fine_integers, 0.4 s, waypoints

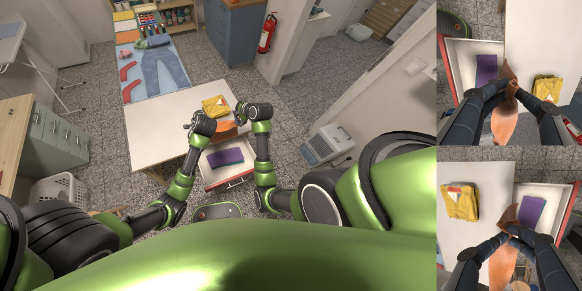R 557 -188 1091, 23 7 -97, -89 -38 -24, 0, tips 0 -9 144, 12 4 146, -12 5 145. L 530 5 1093, 24 0 -97, 95 18 23, 0, tips 0 10 146, 12 -7 147, -12 -6 147. Base. Head -9 63. Camera 96 -10 1743, 45 -7 -89, -15 -99 0
55691,-18795,109134,-24586,16237,-2263,0,0,-900,14432,1152,437,14624,-1151,458,14492,52960,523,109301,18820,22656,2241,0,0,1044,14589,1151,-678,14723,-1152,-622,14719,0,0,0,-1518,10997

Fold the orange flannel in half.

50782,-20775,107196,-24678,16301,-2100,0,0,1557,12930,1152,-1610,13475,-1152,-1251,13614,47923,-1394,107214,18770,22940,2041,0,0,-1937,12826,1152,1629,13461,-1152,1649,13439,0,-8,-2,-1524,10997
